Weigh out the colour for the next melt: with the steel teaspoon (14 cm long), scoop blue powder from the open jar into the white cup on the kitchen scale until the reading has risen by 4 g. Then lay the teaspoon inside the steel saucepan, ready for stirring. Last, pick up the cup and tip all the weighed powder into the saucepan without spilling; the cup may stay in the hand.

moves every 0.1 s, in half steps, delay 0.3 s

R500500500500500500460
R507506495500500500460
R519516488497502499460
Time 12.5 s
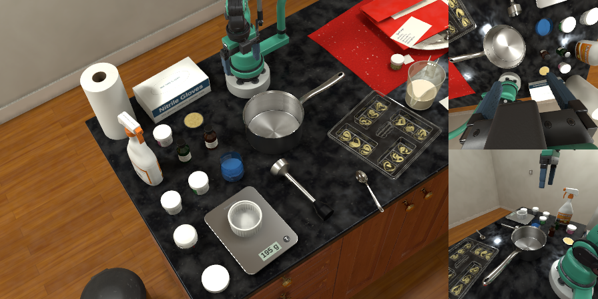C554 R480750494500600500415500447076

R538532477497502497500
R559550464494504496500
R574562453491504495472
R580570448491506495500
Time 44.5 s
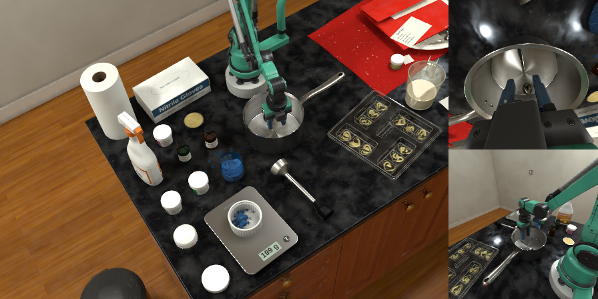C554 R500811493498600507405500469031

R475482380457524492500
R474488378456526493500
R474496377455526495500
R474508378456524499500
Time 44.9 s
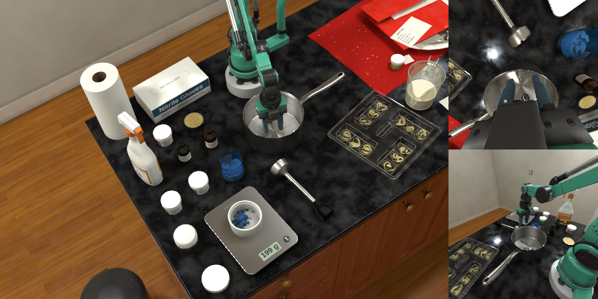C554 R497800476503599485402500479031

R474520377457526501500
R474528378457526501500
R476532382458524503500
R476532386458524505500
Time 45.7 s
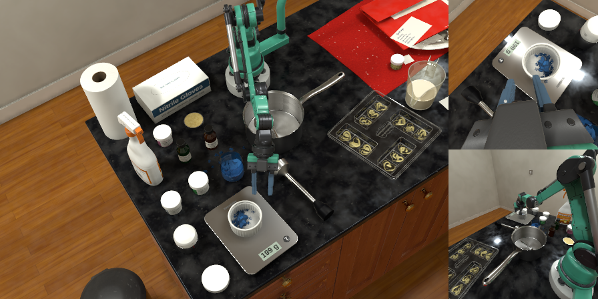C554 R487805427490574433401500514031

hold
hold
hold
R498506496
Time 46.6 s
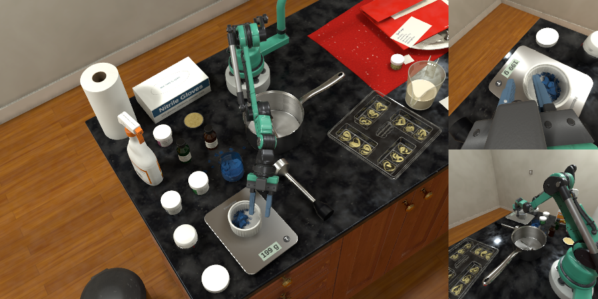C554 R485809417484565426402500521031

R499524498
R500516500
hold
hold
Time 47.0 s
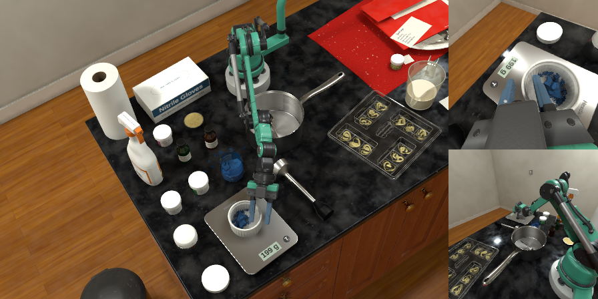C554 R484816415484565425402500521031

hold
R500500500498500501470
hold
hold
hold
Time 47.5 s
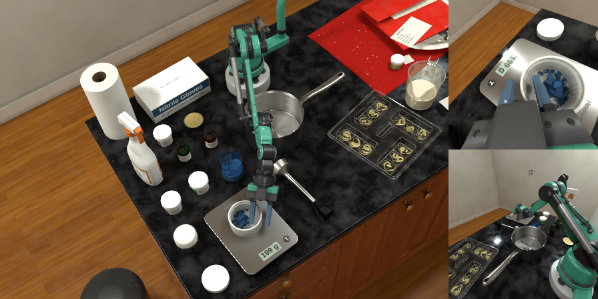C554 R484818415484565425402500521031

hold
hold
R500496500
R500490500
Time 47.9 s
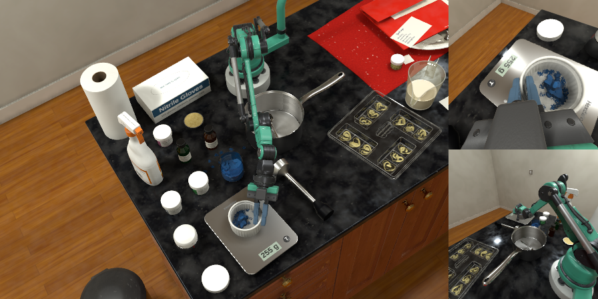C554 R484818415484564425402500521010

R502476504501502497500
R502460510504504498500
R506448524506510499500
R507442543512516497500
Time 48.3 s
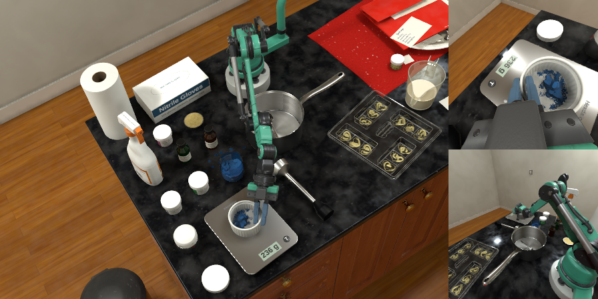C554 R484817415484564425402500521009

R512438560516522496500
R513438573519526494500
R515440576520528491500
R514442579520528491500
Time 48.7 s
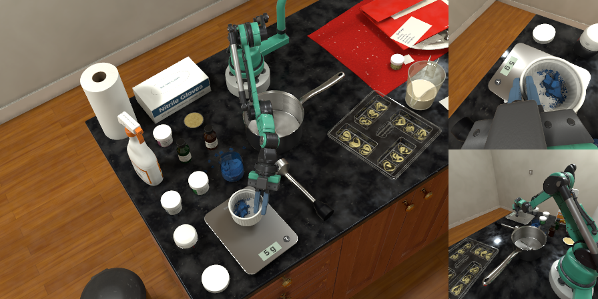C554 R485807420480568430404500527009

R516446582521530489500
R516456584522534486500
R517472586525540483500
R521486589528544479500
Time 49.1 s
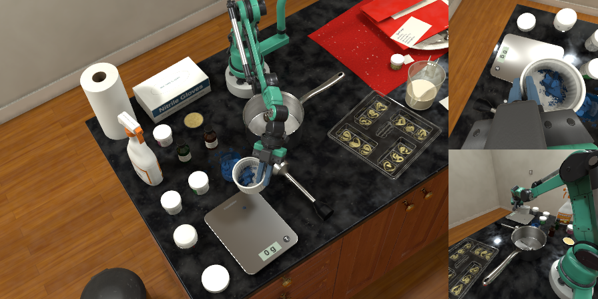C554 R488795435472578444411501545009

R522496593528548473500
R522502593526550469500
R525510589525552467500
R529520583522554465500
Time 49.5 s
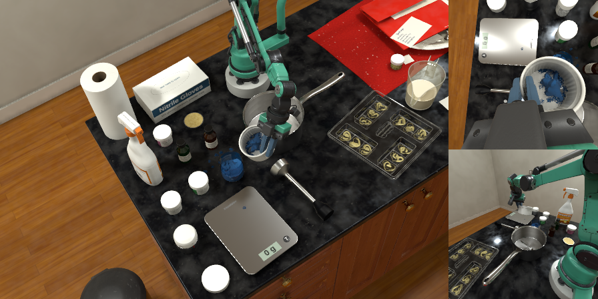C554 R492788453470590467427501568009

R532530571518554462500
R531538558516552461500
R528536545510542467500
R520528533507532475500
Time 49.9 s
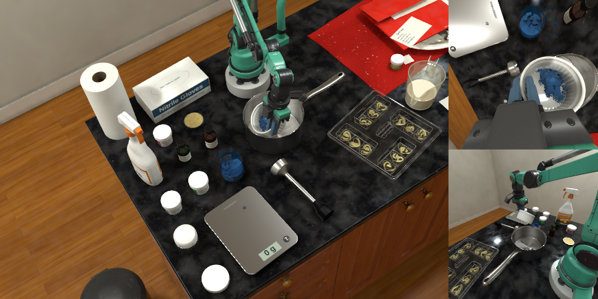C554 R497790471484598491456501590009

R512516519505518485500
hold
hold
hold
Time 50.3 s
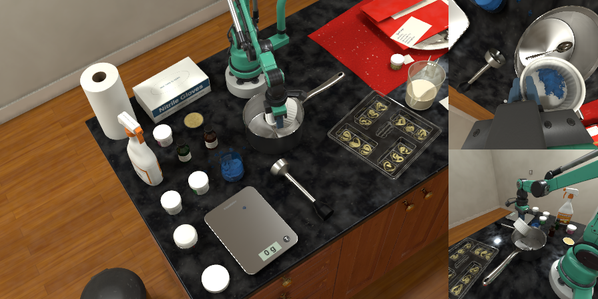C554 R502797481506600500485501599009

hold
hold
hold
R502500499502502490500
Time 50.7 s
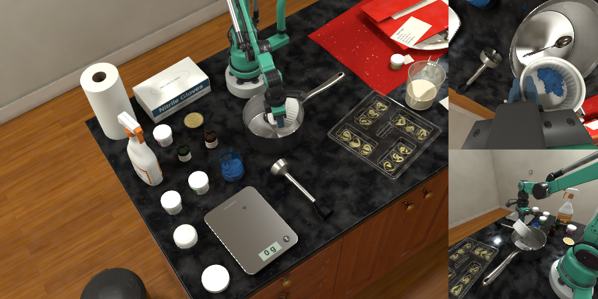C554 R502798482509600501488500599009

R504498500503502477500
R507496501504500459500
R509494501506500443500
R509494501507500434500
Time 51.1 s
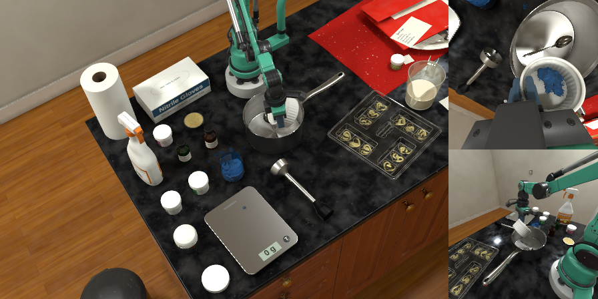C554 R503798482511599502488500599009

R509492501507500430500
R509490501508500431500
R509488501508500431500
R507490501507498440500
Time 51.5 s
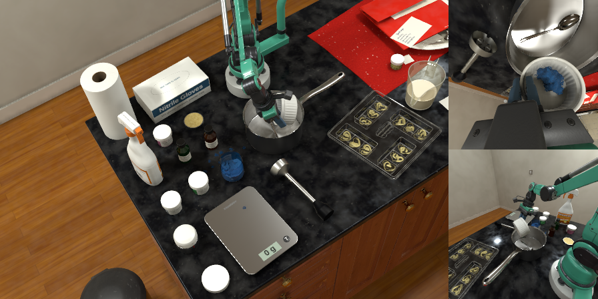C554 R504797482546589505489500599009

R504490500506498447500
R503490501506500454500
R502492499505500456500
R502492499504500459500
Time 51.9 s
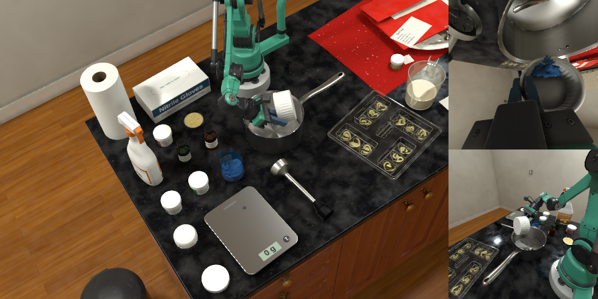C554 R506796483581558509488500599009

R500492500505500461500
R500492500505500461500
R500494500505500461500
R500494500505500465500
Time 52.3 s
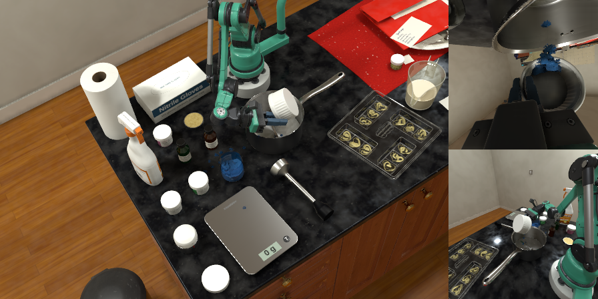C554 R506794483595529511488500599009

R500494500503500472500
R500496500502500484500
hold
R500500500500500504500
